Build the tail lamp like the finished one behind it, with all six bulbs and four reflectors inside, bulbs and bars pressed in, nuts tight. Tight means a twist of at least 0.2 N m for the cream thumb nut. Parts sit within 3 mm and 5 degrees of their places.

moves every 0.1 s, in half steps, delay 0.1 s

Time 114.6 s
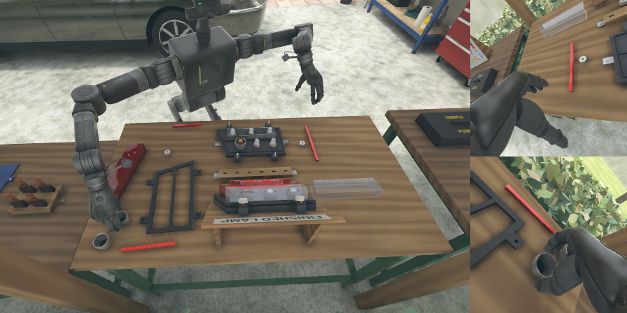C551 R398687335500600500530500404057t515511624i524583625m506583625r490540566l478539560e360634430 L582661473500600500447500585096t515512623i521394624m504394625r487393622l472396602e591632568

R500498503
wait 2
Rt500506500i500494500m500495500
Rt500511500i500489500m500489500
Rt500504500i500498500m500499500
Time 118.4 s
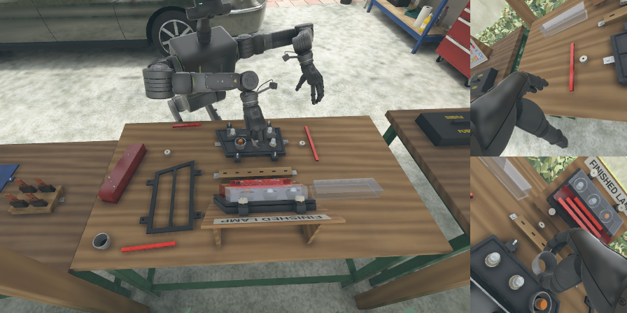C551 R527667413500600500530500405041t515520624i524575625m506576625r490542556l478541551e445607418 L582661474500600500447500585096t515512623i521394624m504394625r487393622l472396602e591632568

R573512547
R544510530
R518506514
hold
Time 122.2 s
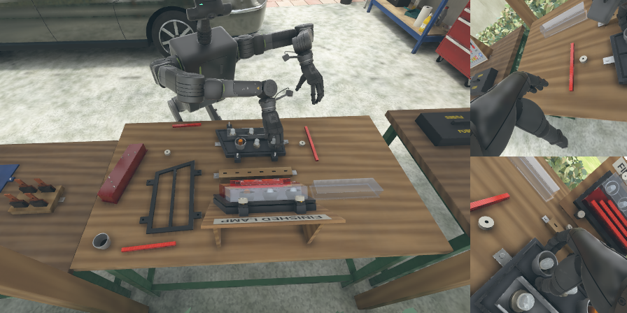C551 R541683421498600498530498405054t515513624i524581625m507581625r490541561l478540555e460616422 L582661474500600500447500585096t515512623i521394624m504394625r487393622l472396602e591632568

Rr500500502l501499503
hold
Rr500500502
Rr500500502l500500501
R497494500t500498500i500502500m500502500l500500501
R494474500r500500502e496482504
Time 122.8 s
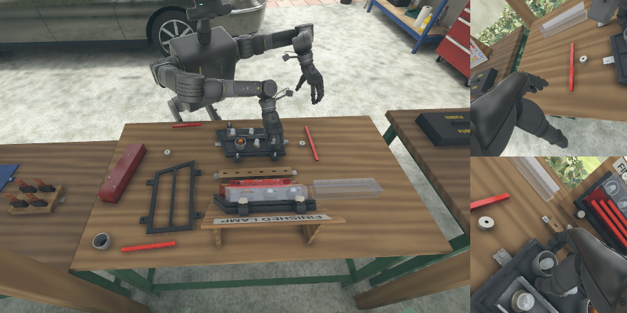C551 R541682421498600498530498405055t515512624i524582625m507582625r490541565l479539559e460616422 L582661474500600500447500585096t515512623i521394624m504394625r487393622l472396602e591632568

R490454495
R464444478499504499500
R434450457501506499500
R408458435501508499500e407478463
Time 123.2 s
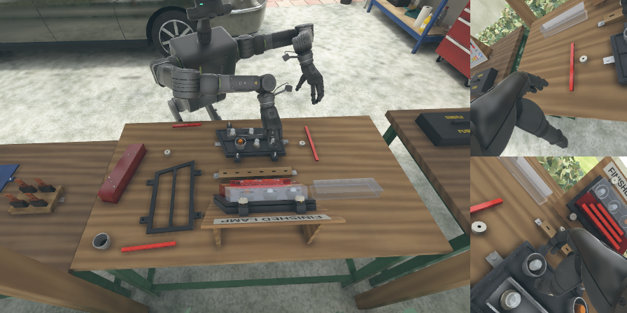C551 R535673417499600498528498404058t515511624i524583625m507583625r490541566l479539559e453610420 L582661474500600500447500585096t515512623i521394624m504394625r487393622l472396602e591632568

R396466427501506499500e394482464
R389474425500506500500e387488468
R389480425500506500500e388494475
R389484423501506501500e388502481
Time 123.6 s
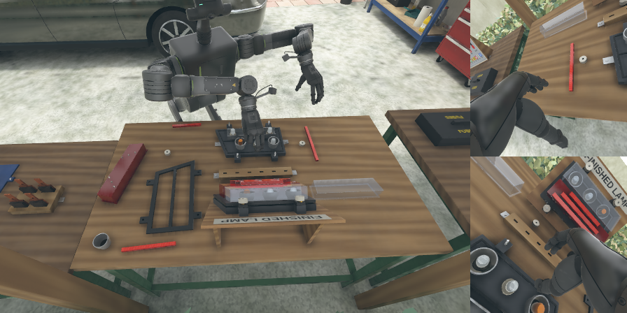C551 R514668403500600498524498403058t515511624i524583625m507583625r490541566l479539559e430607414 L582661473500600500447500585096t515512623i521394624m504394625r487393622l472396602e591632568

R389488423501506501500e387510486
R388490421500506500500e388514493
R389492423e390518500
R389490423500504500500e395522506
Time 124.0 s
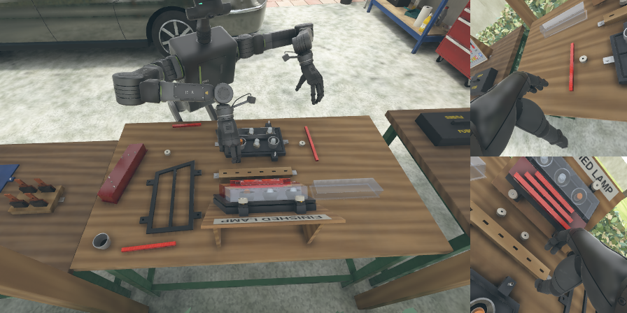C551 R492666387500600499521499402058t515511624i524583625m507583625r490541566l479539559e407610413 L582661473500600500447500585096t515512623i521394624m504394625r487393622l472396602e591632569

R387496424500506500500e400524512
R389496423500506500500
R390496424500506500500
R390498424
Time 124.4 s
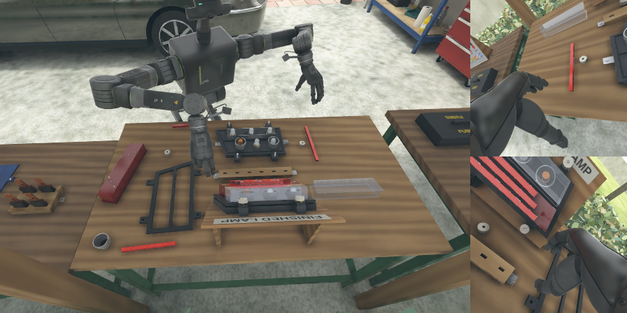C551 R470666372500600499517499401058t515511624i524583625m507583625r490541566l479539559e388615416 L582661474500600500447500585096t515512623i521394624m504394625r487393622l472396602e591632568

R390500424500504500500e428528525
R389502423500506500500e437526525
R390502424e446524524
R387504424500506500500e454522523
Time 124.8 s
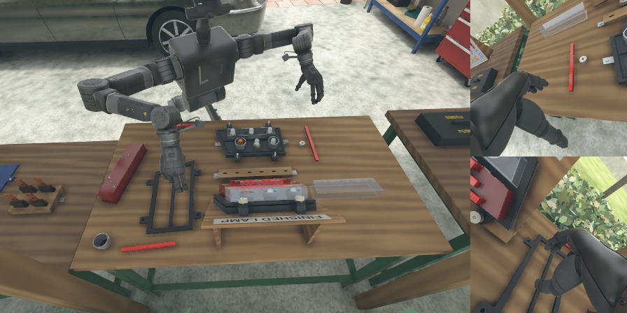C551 R448666356500600500514500401058t515511624i524583625m507583625r490541566l479539559e375621421 L582661473500600500447500585096t515512623i521394624m504394625r487393622l472396602e591632568

R390506424500506500500
R390504424
R390508424499504501500
R390512424497506500500
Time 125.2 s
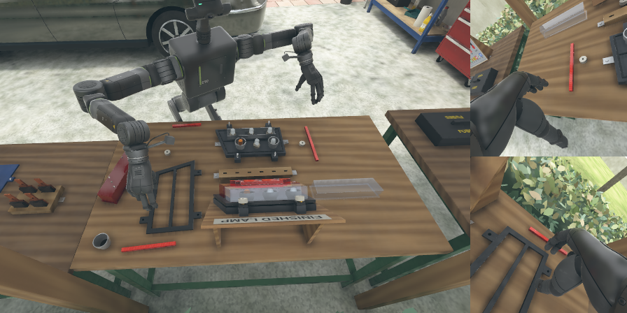C551 R426668341500600500511500401058t515511624i524583625m507583625r490541566l479539559e369626424 L582661473500600500447500585096t515512623i521394624m504394625r487393622l472396602e591632568

R393514427499506499500
R393518427500506500500e509506495
R392522426500506500500e519502485
R401528430499506501500e529506482
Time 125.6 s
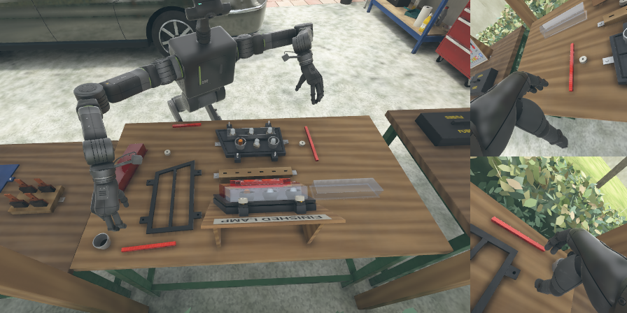C551 R404672326501600501507501400058t515511624i524583625m507583625r490541566l479539559e370627422 L582661473500600500447500585096t515512623i521394624m504394625r487393622l472396602e591632568

R410536436499506501500e540518472
R434540452e538518476
R456542470
R481528488
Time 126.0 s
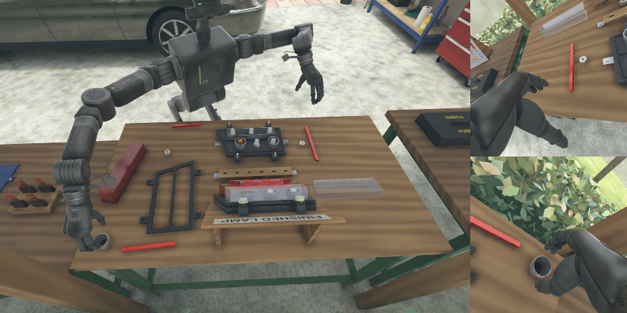C551 R389681316500600501504501400058t515511624i524583625m507583625r490541566l479539559e377631417 L582661473500600500447500585096t515512623i521394624m504394625r487393622l472396602e591632568

hold
hold
hold
hold
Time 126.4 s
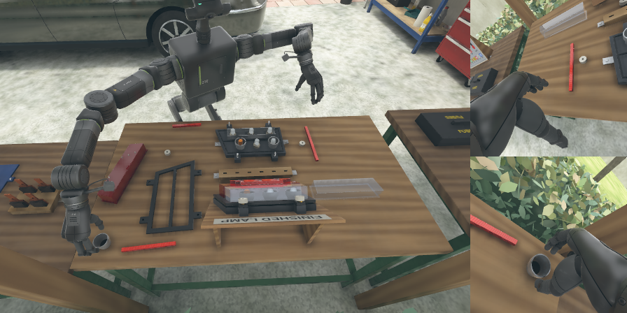C551 R388682315500600500504500400058t515511624i524583625m507583625r490541566l479539559e378631417 L582661473500600500447500585096t515512623i521394624m504394625r487393622l472396602e591632568

hold
hold
R503496503
R504496504
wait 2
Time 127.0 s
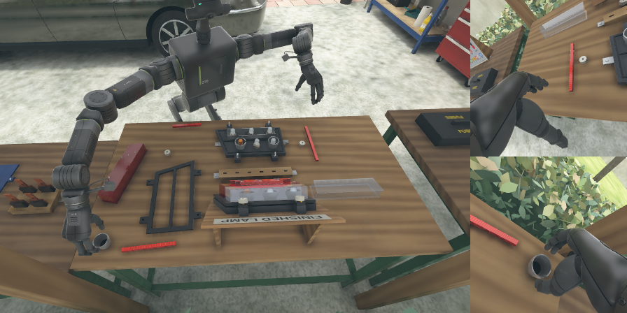C551 R389682315500600500504500400058t515511624i524583625m507583625r490541566l479539559e378631417 L582661473500600500447500585096t515512623i521394624m504394625r487393622l472396602e591632568

hold
R501508501500502500500
R500520500
R500524500
R500520500
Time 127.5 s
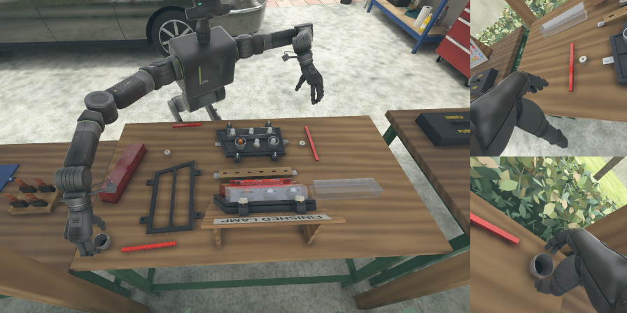C551 R389686315500600500503500400058t515511624i524583625m507583625r490541566l479539559e378633417 L582661473500600500447500585096t515512623i521394624m504394625r487393622l472396602e591632568

R500510503
hold
hold
hold
hold
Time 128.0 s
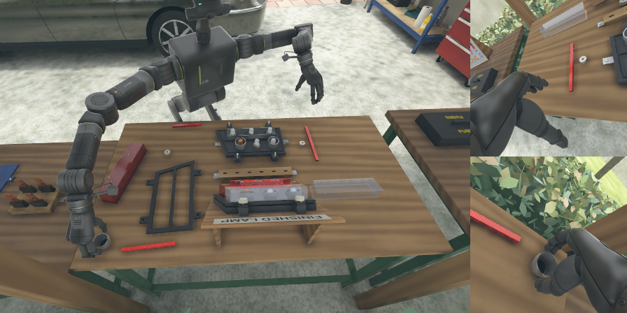C551 R389687315500600500503500400058t515511624i524583625m507583625r490541566l479539559e378633417 L582661473500600500447500585096t515512623i521394624m504394625r487393622l472396602e591632568

Rt500506500i500494500m500494500
Rt500511500i500489500m500489500
Rt500505500i500498500m500498500
Rt500501500i500499500m500499500
Rt500501500i499498500m500498500
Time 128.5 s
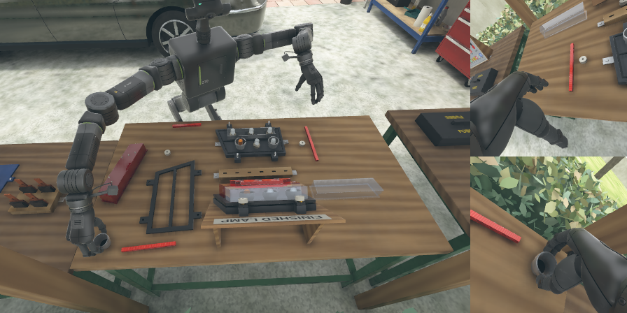C551 R389687315500600500503500400046t515517624i524578625m507578625r490541566l479539559e378633417 L582661473500600500447500585096t515512623i521394624m504394625r487393622l472396602e591632568

Rt501507499i499493499m499494499r500500498l500501499
Rt501513498i499492499m499492498r500500497l501500497
Rt501514498i500493499
R501494501t501515498i500493499m500493499r500500497l501500497
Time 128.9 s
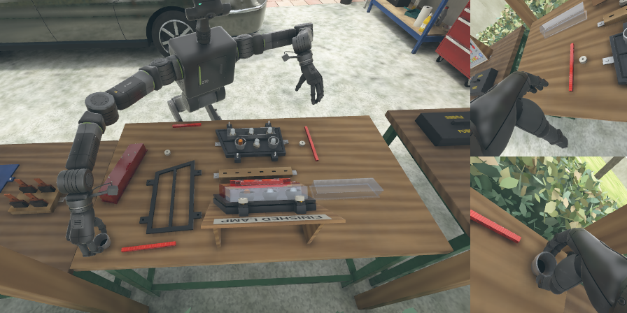C551 R389687315500600500503500400041t515518624i524575625m506574625r491541564l479539557e378633417 L582661473500600500447500585096t515512623i521394624m504394625r487393622l472396602e591632568

R501486501i499492499r499500497
R509478510l500500498
R524472524499496501500t500514497m500493498r500500497l500500498
R549472542500494500500
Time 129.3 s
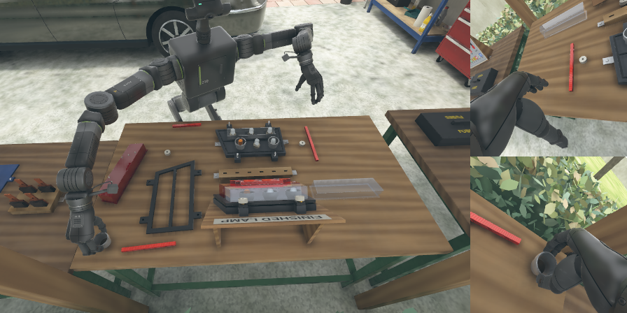C551 R391684317500600500504500400041t515519624i524575625m506574625r490540561l479539555e376632418 L582661473500600500447500585096t515512623i521394624m504394625r487393622l472396602e591632568

R574474560500494500500r500501497l500501498
R593478575500494500500e459484526
R601480581500494500500
R605480586501494499500r500501498l500501498
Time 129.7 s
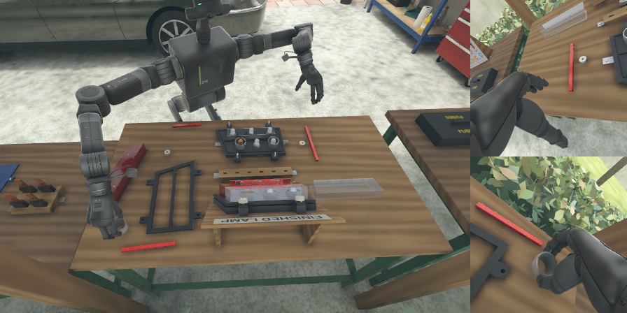C551 R408680329500600499508499400041t515518624i524574625m506574625r490541558l479540553e368629424 L582661473500600500447500585096t515512623i521394624m504394625r487393622l472396602e591632568

R605482586501494499500
R606482587501494499500
R606484587501494501500r499501499l500501499e510486496
R608484586501494501500e519478491
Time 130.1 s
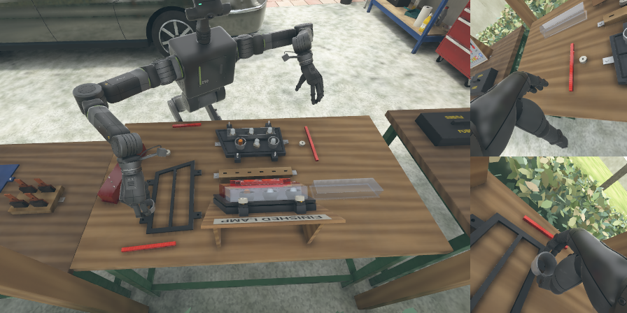C551 R429677346500600499512499401041t515518624i524574625m506574625r490542556l478541551e367628425 L582661473500600500447500585096t515512623i521394624m504394625r487393622l472396602e591632568

R606484584501494499500e526478484
R605488586501494499500e533480480
R605484586501494499500e544476477
R605486586500494500500e552470474
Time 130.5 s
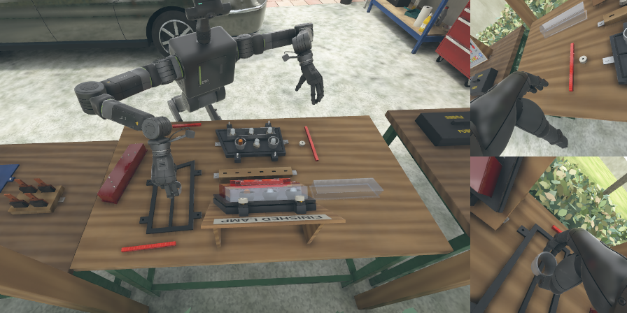C551 R450675363500600500516500401041t515518624i524574625m506574625r489543556l478542550e374624421 L582661473500600500447500585096t515512623i521394624m504394625r487393622l472396602e591632568

R604486584500494500500e564470472
R606486587503494500500e574468471
R605488586503494500500e581468473
R604488584e589466476
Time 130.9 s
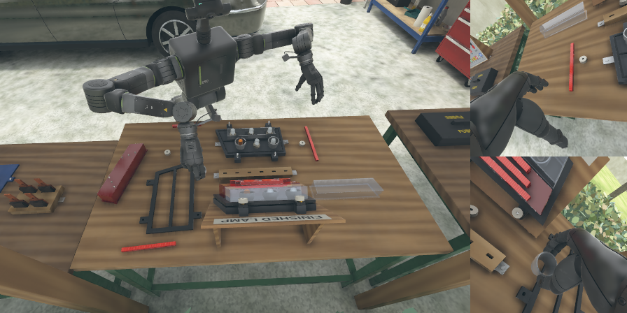C551 R471672379500600500519500402041t515518624i524574625m506574625r489543556l478542550e388617415 L582661473500600500447500585096t515512623i521394624m504394625r487393622l472396602e591632568

R604488584500496500500e599464481
R605488586500494500500e604464486
R605488586501494499500e609470492
R604488584501494499500e612478498
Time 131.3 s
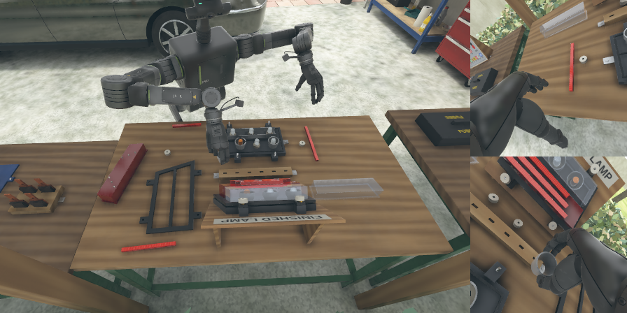C551 R493671396500600500523500403041t515518624i524574625m506574625r489543556l478542550e408611412 L582661474500600500447500585096t515512623i521394624m504394625r487393622l472396602e591632568

R604490584501494499500e617478507
R599492583500494500500
R595490578499494499500
R583494570
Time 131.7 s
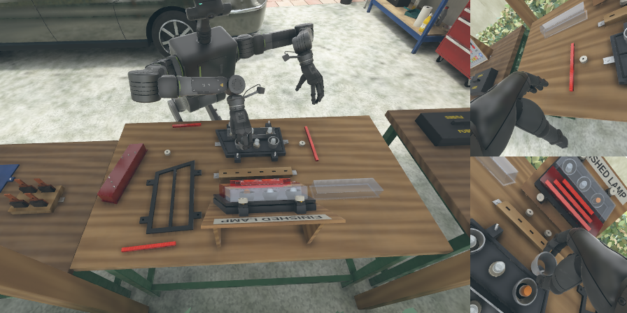C551 R513669412500600500527500404041t515518624i524574625m506574625r489543556l478542550e431607414 L582661474500600500447500585096t515512623i521394624m504394625r487393622l472396602e591632568

R567498556501496499500e581496524
R542500535
R518500516
hold
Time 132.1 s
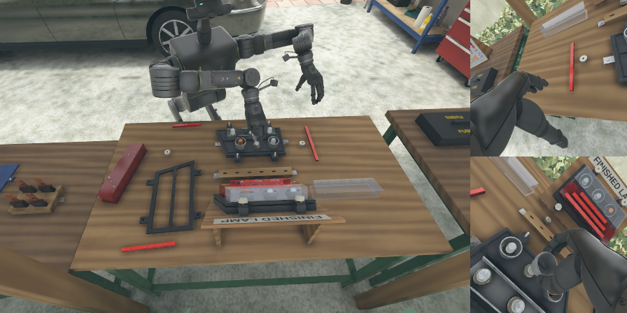C551 R524669420500600501528501404041t515518624i524574625m506574625r489543556l478542550e442606417 L582661474500600500447500585096t515512623i521394624m504394625r487393622l472396602e591632568

hold
hold
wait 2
R496498498
R494498497
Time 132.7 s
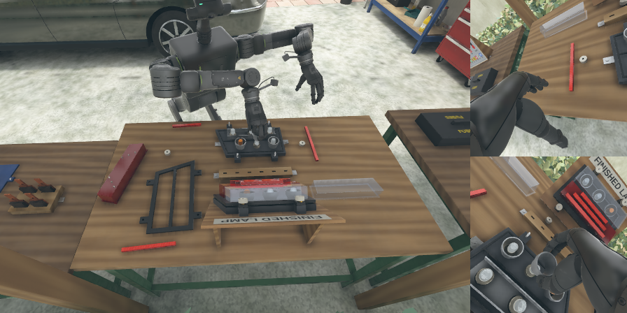C551 R524669420500600501528501404041t515518624i524574625m506574625r489543556l478542550e442607417 L582661474500600500447500585096t515512623i521394624m504394625r487393622l472396602e591632568

hold
hold
hold
R496506504497498500500
R495514507
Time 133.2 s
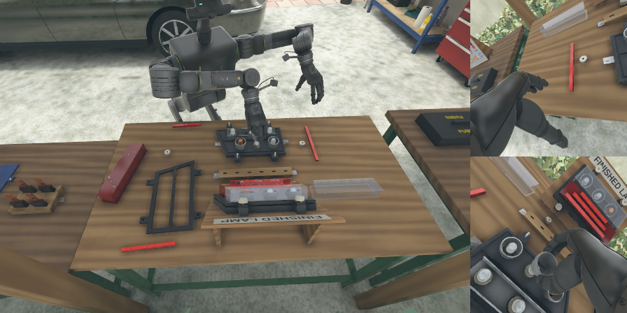C551 R523669420500600501528500404041t515518624i524574625m506574625r489543556l478542550e442607417 L582661474500600500447500585096t515512623i521394624m504394625r487393622l472396602e591632568

R494524505497500500500
R496530501
R497534500
R499532501
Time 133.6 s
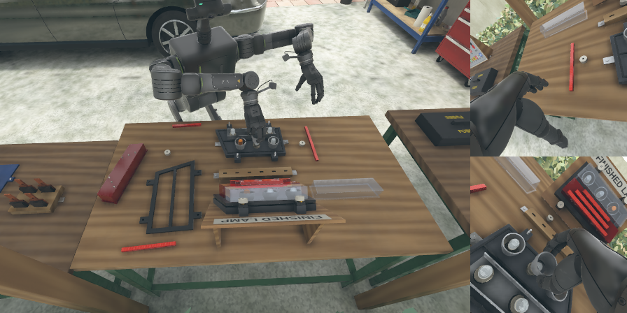C551 R523675420500600499529499404041t515518624i524574625m506574625r489543556l478542550e443610416 L582661474500600500447500585096t515512623i521394624m504394625r487393622l472396602e591632568

R497528500
R497522500
R497518500
R499516501
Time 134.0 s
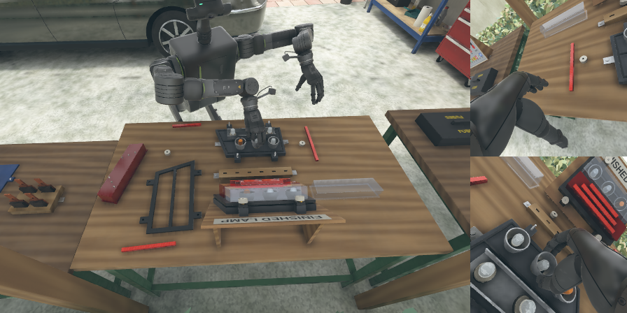C551 R523680420500600499529499404041t515518624i524574625m506574625r489543556l478542550e444613416 L582661474500600500447500585096t515512623i521394624m504394625r487393622l472396602e591632568

R497510500e504500502
R497502500
hold
hold
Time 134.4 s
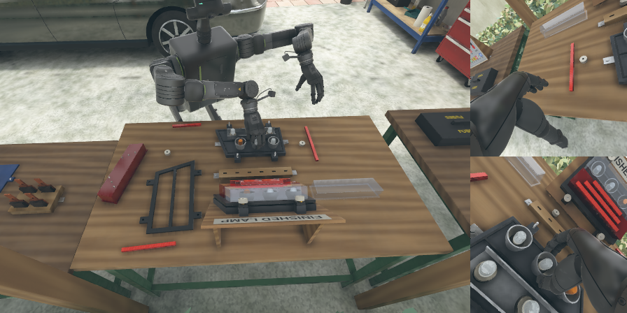C551 R523682420500600499529499404041t515518624i524574625m506574625r489543556l478542550e444612416 L582661474500600500447500585096t515512623i521394624m504394625r487393622l472396602e591632568

hold
Rt500507499i499496499m500497499
Rt500501500i500500501m500499500
Rt500499500i500501500m500501500
Rt500499500i500502500m500502500
Rt500498500i500502500m500502500
Rt500497500i500503500m500503500
Rt500495500i500505500m500505500r500500503l500499503
Rt500497500r500499504
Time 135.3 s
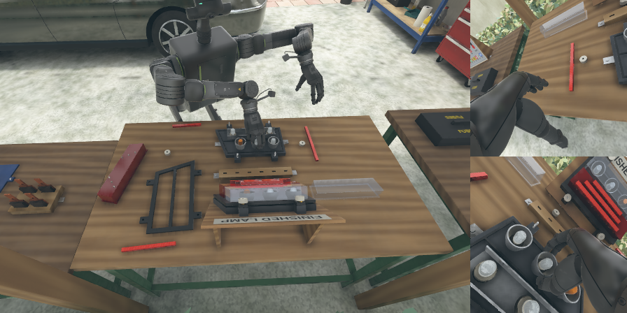C551 R523683420500600499529499404048t514515624i524578626m506578625r489543556l478542551e444612416 L582661474500600500447500585096t515512623i521394624m504394625r487393622l472396602e591632568

Rt501498500r500498507l501498506
Rl501499503
Rr500500504
Rr500500502l501499503
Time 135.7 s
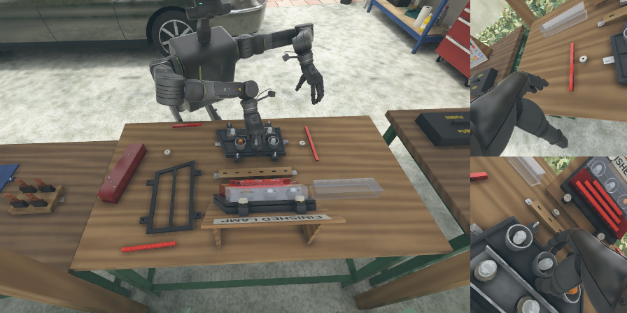C551 R523683420500600499529499404054t515512624i524581626m506581625r490541563l478540556e444612416 L582661474500600500447500585096t515512623i521394624m504394625r487393622l472396602e591632568

Rr500500502
hold
Rr500500502l500500502
hold
Lr500502500
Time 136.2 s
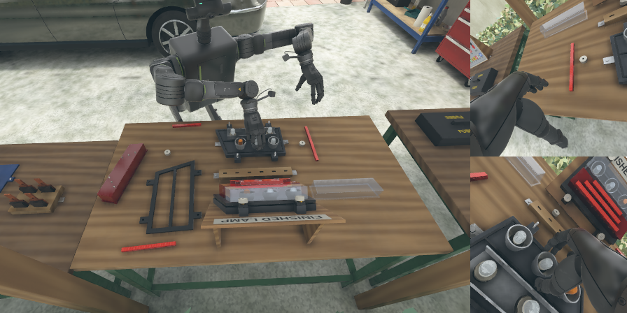C551 R523682420500600499529499404054t515512624i524581626m506581625r490541566l479539560e444612416 L582661474500600500447500585096t515512623i521394624m504394625r487393622l472396602e591632568

Li501500500m501500500r500520501l501508504
Li502500500r501552487l503537506
Lm502500500r502563457l507561486
Li502500500r502543447l506555457
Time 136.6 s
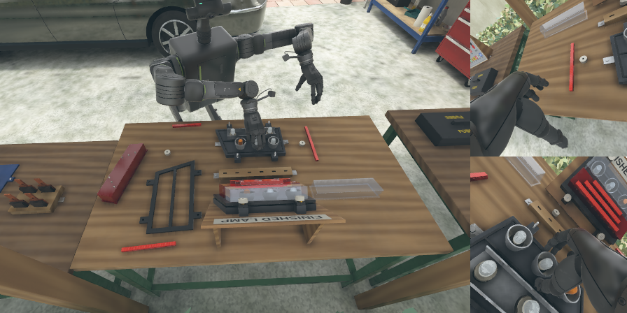C551 R523682420500600499529499404054t515512624i524581626m506581625r490541566l479539560e444612416 L582661474500600500447500585096t515512623i523395624m505394625r488445608l474434608e591632568

Lr502515460l505527453
Lr501502486
Lr500500498l500499491
R499494501 Lr500500497l500500497
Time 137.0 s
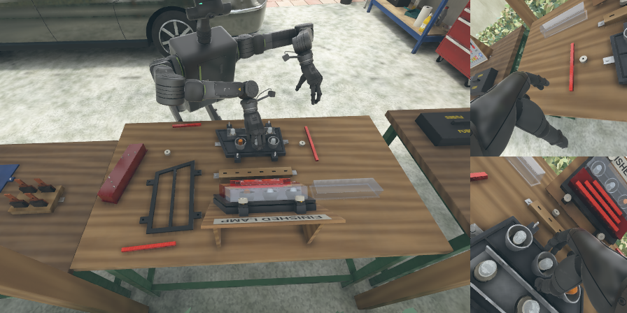C551 R523682420500600499529499404054t515512624i524581626m506581625r490541566l479539560e444612416 L582661474500600500447500585096t515512623i524395624m506394625r490461570l479461561e591632568

R499474501
R497452500 Lr500500498
R497438500 Lr500500499
R496438501
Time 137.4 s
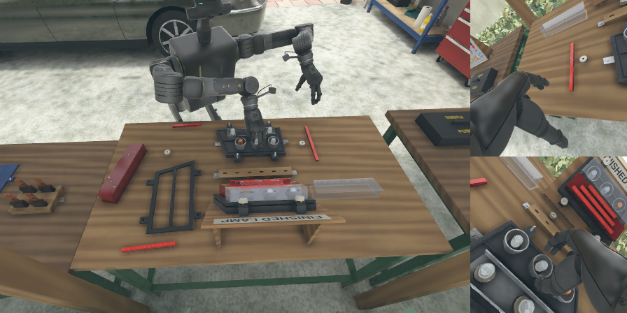C551 R523675420500600499529499404054t515512624i524581626m506581625r490541566l479539560e443609416 L582661474500600500447500585096t515512623i524395624m506394625r490460567l478461560e591632568

R497458500
R497480500
hold
hold
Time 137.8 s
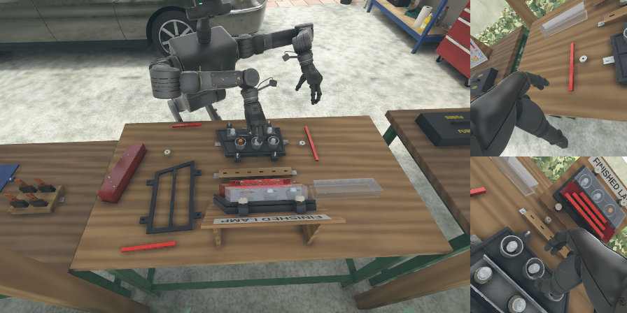C551 R523670420500600499529499404054t515512624i524581626m506581625r490541566l479539560e442607417 L582661474500600500447500585096t515512623i524395624m506394625r490460566l478461560e591632568

hold
B500500498
B500500491
B500501482
B500501471
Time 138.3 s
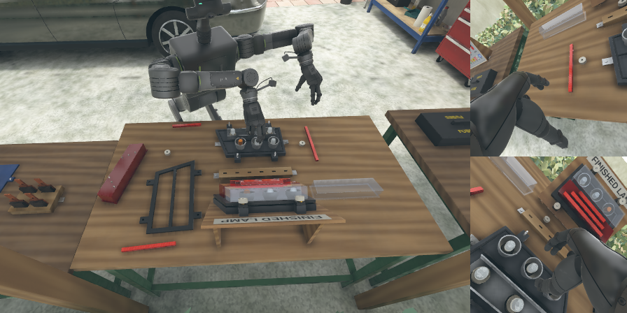C551 R520670419500600499526499404054t515512624i524581626m506581625r490541566l479539560e439607417 L581661471500600500449500586096t515512623i524395624m506394625r490460566l478461560e592632565

B500501462
B500500453
B500500445
B500500437
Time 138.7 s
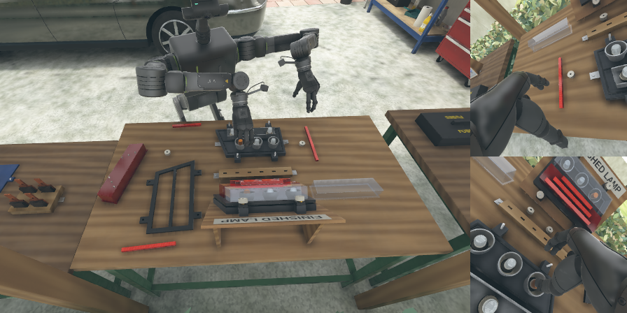C551 R505670411500600499514499401054t515512624i524581626m506581625r490541566l479539560e425607421 L572661455500600500461500592096t515512623i524395624m506394625r490460566l478461560e595632547

B500501431
B500501425
B500501421
R499498501 B500501418
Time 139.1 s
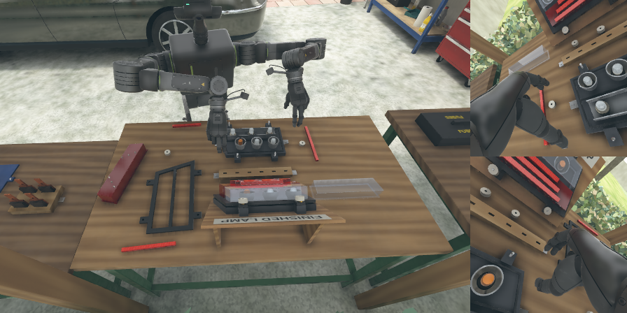C551 R480670404500600499493499400054t515512624i524581626m506581625r490541566l479539560e403607430 L554661433500600500481500598096t515512623i524395624m506394625r490460566l478461560e596632518

B500501415
B499501414
B499501415
B500501417
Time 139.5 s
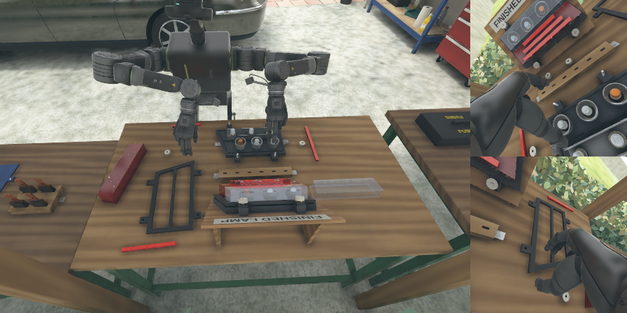C551 R448670403500600499468499405054t515512624i524581626m506581625r490541566l479539560e380607447 L527661412500600500506500600096t515512623i524395624m506394625r490460566l478461560e589632485

B500501420
B500501423
B500501429
B500501434
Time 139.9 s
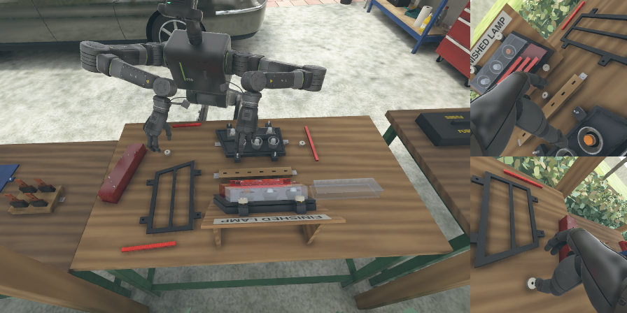C551 R420670408499600499448499415054t515512624i524581626m506581625r490541566l479539560e364607466 L499661400500600500528500596096t515512623i524395624m506394625r490460566l478461560e576632457

B500501441
B500500448
B500500458
B500500466
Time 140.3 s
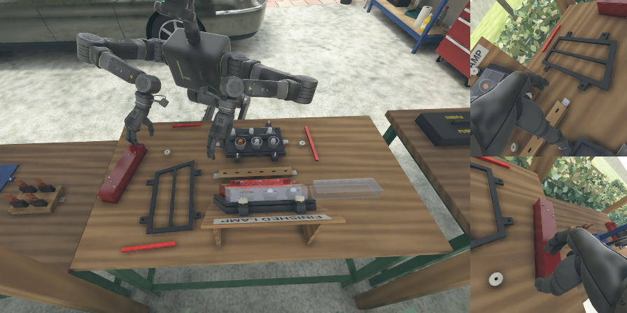C551 R402670415499600499436499424054t515512624i524581626m506581625r490541566l479539560e355607481 L479661395500600500542500591096t515512623i524395624m506394625r490460566l478461560e563632440

B500501477
B500500486
hold
hold
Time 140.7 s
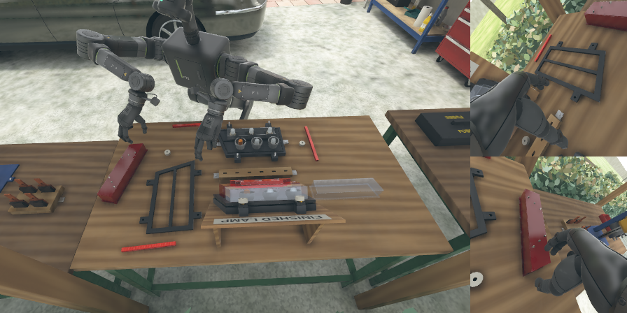C551 R397670418499600499432499427054t515512624i524581626m506581625r490541566l479539560e353607486 L473661394500600500546500589096t515512623i524395624m506394625r490460566l478461560e559632435

hold
L479498500496514501500t500496501i500507501m500504500
L456500499494532503500t500490501i500513501m500510500
L432502497491552505500t500489501i500514501m500512500
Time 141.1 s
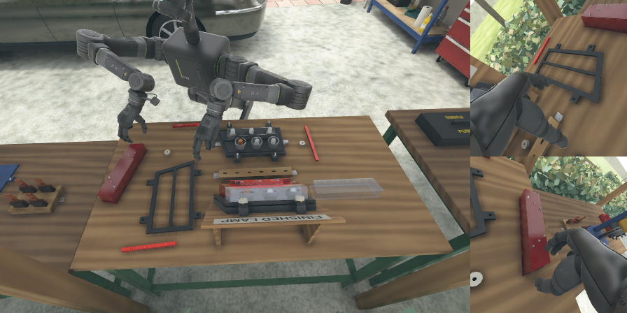C551 R397670418499600499432499427054t515512624i524581626m506581625r490541566l479539560e353607486 L469662394499600498554502584093t515508624i524402626m506398625r490460566l478461560e557632434

L421504496491564508500t500488500i500504500m500512500
L411506494490572512500t500495500i500504500m500505500
L408508494491574514500t500495500m500505500
L405510494492574515500t500488501i500507500m500505500r500500498l500500499
